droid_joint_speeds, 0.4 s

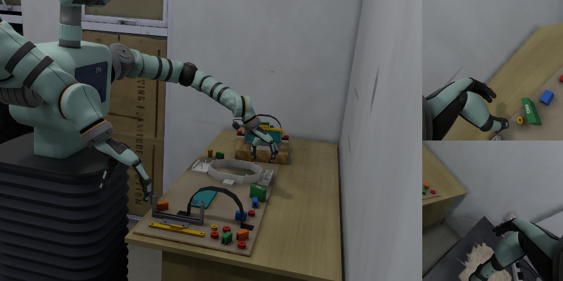R joints 3 132 -21 127 84 -23 60, 391 -401 306, 0 0 -100, 100 0 0, 81, tips 13 -10 103, 18 89 104, 3 90 105. L joints 56 66 -63 87 69 -55 60, 581 331 161, -1 0 -100, -100 1 1, 44, tips 12 -11 105, 18 -68 105, 3 -67 105. Torso joints 294. Base. Camera 752 -1147 685, -23 92 -30, 96 26 6

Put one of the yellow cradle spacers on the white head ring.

[0.00, 0.00, 0.00, 0.00, 0.00, 0.00, 0.00, 0.00, 0.000, 0.000, 0.000, 0.000, 0.000, 0.000, 0.000, 0.000, 0.000, -0.20, -0.34, -0.05, -0.56, -0.25, 0.45, -0.30, 0.45, 0.000, 0.000, 0.000, 0.000, 0.000, 0.000, 0.000, 0.000, 0.000, 0.000, 0.000, 0.000, 0.000]
